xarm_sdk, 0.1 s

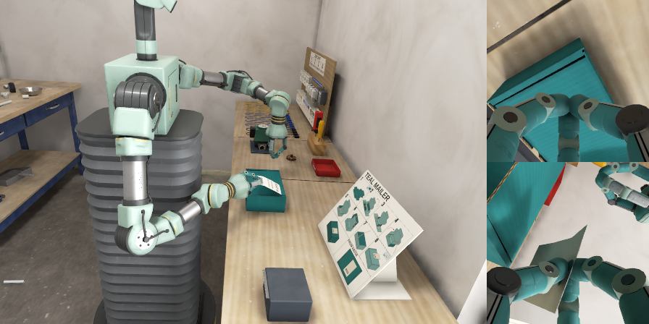R 413 7 144, 69 71 -10, 15 -1 99, 0, tips 0 -7 146, 6 4 145, -5 4 146. L 504 227 159, 0 0 -100, 100 -2 0, 0, tips 0 9 147, 7 -2 147, -7 -3 147. Base. Camera 294 -1084 721, 5 91 -42, 100 -3 6
right.set_servo_cartesian([413.3, 6.6, 143.9, 96.0, -6.5, 135.1])
right.set_gripper_position(0)
right.move_thumb(0.0, -7.3, 145.9)
right.move_index(5.5, 3.8, 145.3)
right.move_middle(-5.2, 3.8, 145.7)
left.set_servo_cartesian([504.1, 226.7, 159.4, 179.9, 0.2, 89.0])
left.set_gripper_position(0)
left.move_thumb(0.0, 8.8, 146.5)
left.move_index(6.6, -2.1, 146.7)
left.move_middle(-6.5, -2.8, 146.9)
base.move(0.0, 0.0, 0.0)

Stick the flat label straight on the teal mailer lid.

right.set_servo_cartesian([415.0, 64.2, 142.3, 96.6, -7.0, 134.5])
right.set_gripper_position(51)
right.move_thumb(0.0, 7.7, 136.6)
right.move_index(-12.8, -6.9, 132.5)
right.move_middle(12.9, -7.5, 131.9)
left.set_servo_cartesian([504.2, 226.9, 159.3, 179.9, 0.2, 89.0])
left.set_gripper_position(2)
left.move_thumb(0.0, 5.4, 144.9)
left.move_index(1.9, 0.5, 144.2)
left.move_middle(-2.2, 0.9, 144.5)
